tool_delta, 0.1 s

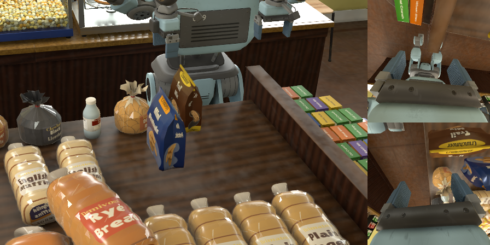R -28 711 1634, 0 100 0, 41 0 -91, 91. L 321 705 1769, 0 100 0, -95 0 -30, 94. Camera 941, 2 51 86, 100 -4 0

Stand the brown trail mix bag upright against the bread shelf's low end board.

R504508502500500518500 L500500500
